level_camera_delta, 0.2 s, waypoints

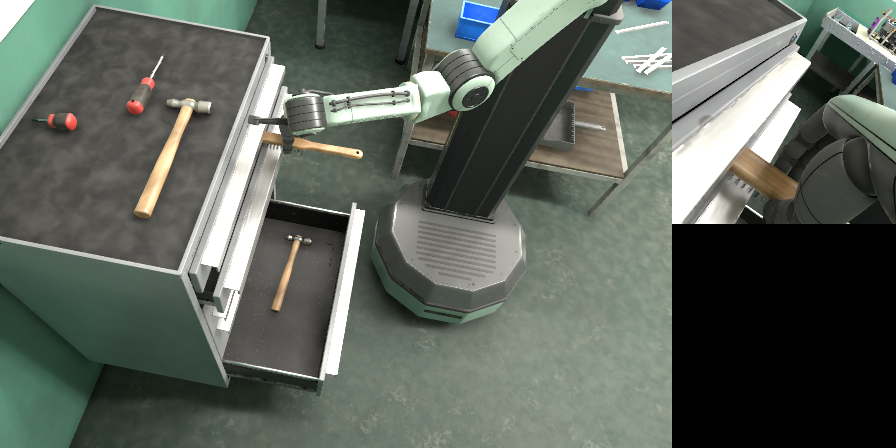R -39 933 804, -13 99 2, 8 -1 100, 24, tips 18 32 148, 26 76 149, 5 75 150, -17 73 145. Camera 1816, 7 85 52, 100 -8 0

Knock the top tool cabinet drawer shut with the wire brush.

R485498503500499501485t500525492i501486496m500493497r501495498
